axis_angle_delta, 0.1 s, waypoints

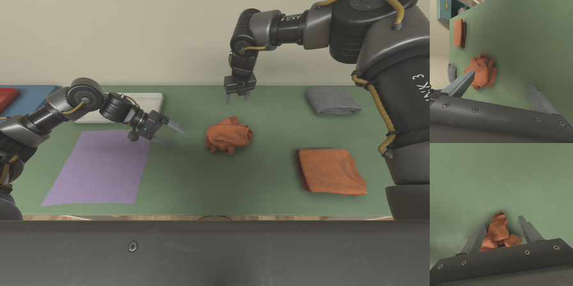R 641 -94 122, 17 -1 -99, 21 -98 4, 70. L 460 156 94, -9 -73 -67, 0 68 -74, 110. Base. Head 0 57. Camera 120 0 586, 54 0 -84, 0 -100 0

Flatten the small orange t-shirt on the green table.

right position: 0.0 0.0 0.0; rotation: 0.15 -0.46 0.87 0.3
left position: -0.9 -5.7 1.0; rotation: 0.53 -0.05 -0.85 9.4
base: 0.0 0.0 0.1
head: -0.1 0.0
